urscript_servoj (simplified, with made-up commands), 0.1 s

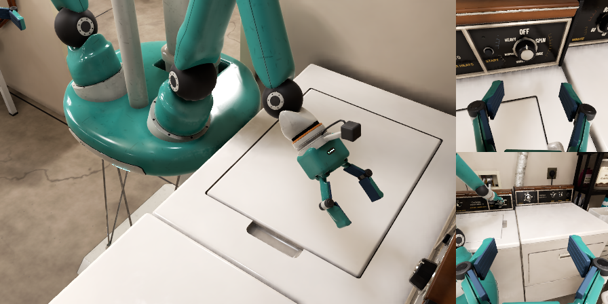R joints 6 -9 135 73 71 52, 340 -63 1214, 20 98 -8, 98 -19 4, 96. L joints 67 -9 130 32 -22 149, 201 676 1059, 19 83 -53, 98 -22 1, 78. Torso joints 537. Camera 773 812 1715, -59 -42 -69, -58 81 0
right: servoj([0.1126, -0.1534, 2.3510, 1.2751, 1.2462, 0.9012])
right: rq_move(0)
left: servoj([1.1672, -0.1527, 2.2772, 0.5579, -0.3891, 2.5953])
left: rq_move(48)
set_torso([0.537])

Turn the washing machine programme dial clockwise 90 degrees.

right: servoj([0.1111, -0.1525, 2.3506, 1.2757, 1.2449, 0.9013])
left: servoj([1.1234, 0.0095, 2.2995, 0.5094, -0.7060, 2.7115])
